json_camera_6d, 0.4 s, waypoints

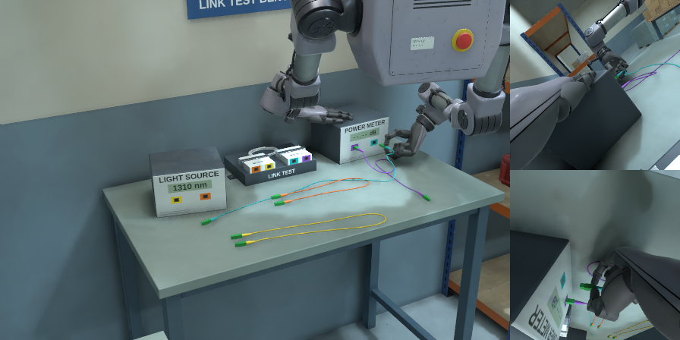R 416 -72 1969, -99 17 2, 17 96 24, 0, tips 16 35 108, 21 54 110, 5 45 62, -12 43 55, -28 40 51. L 236 -110 2012, 43 78 46, -88 48 0, 29, tips 56 -104 74, 30 -143 97, 5 -154 102, -20 -145 97, -44 -122 85. Base. Camera 789, -3 -92 -40
{"right": {"position": [0.416, -0.072, 1.969], "rotation": [-0.021, -0.243, 0.970, 0.166, 0.956, 0.243], "gripper": 0.000, "thumb": [0.016, 0.035, 0.108], "index": [0.021, 0.054, 0.110], "middle": [0.005, 0.045, 0.062], "ring": [-0.012, 0.043, 0.055], "little": [-0.028, 0.040, 0.051]}, "left": {"position": [0.236, -0.110, 2.012], "rotation": [0.223, 0.401, -0.889, -0.877, 0.481, -0.004], "gripper": 0.029, "thumb": [0.056, -0.104, 0.074], "index": [0.030, -0.143, 0.097], "middle": [0.005, -0.154, 0.102], "ring": [-0.020, -0.145, 0.097], "little": [-0.044, -0.122, 0.085]}, "base": [0.000, 0.000, 0.000]}

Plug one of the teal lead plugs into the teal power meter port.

{"right": {"position": [0.402, -0.076, 1.994], "rotation": [-0.013, -0.243, 0.970, 0.164, 0.956, 0.242], "gripper": 0.000, "thumb": [0.017, 0.043, 0.105], "index": [0.020, 0.046, 0.105], "middle": [0.005, 0.045, 0.062], "ring": [-0.012, 0.043, 0.055], "little": [-0.028, 0.040, 0.051]}, "left": {"position": [0.234, -0.091, 2.012], "rotation": [0.226, 0.385, -0.895, -0.907, 0.417, -0.049], "gripper": 0.014, "thumb": [0.055, -0.104, 0.074], "index": [0.026, -0.127, 0.111], "middle": [0.004, -0.135, 0.118], "ring": [-0.018, -0.142, 0.101], "little": [-0.044, -0.122, 0.085]}, "base": [0.000, 0.000, 0.000]}
